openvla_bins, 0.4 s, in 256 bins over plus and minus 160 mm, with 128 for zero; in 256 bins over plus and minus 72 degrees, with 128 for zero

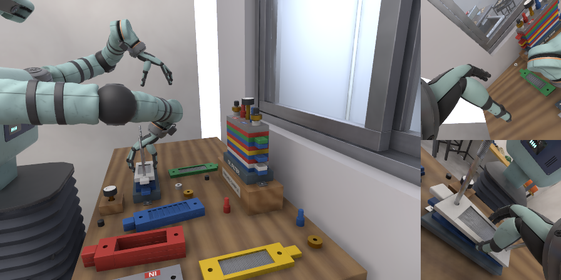R -219 90 834, 5 98 19, -97 9 -22, 52, tips 13 6 105, 20 71 105, 6 71 105. L -197 -209 928, 4 96 28, -97 11 -23, 81, tips 13 10 103, 18 -89 104, 3 -90 105. Base. Camera 1180, -5 -96 -28

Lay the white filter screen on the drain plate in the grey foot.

129 138 131 128 128 128 127 125 109 132 129 138 129 129 137 130 128 128 128 128 128 128 255 128 128 128 128 128 128 128 128 128 128 128 128
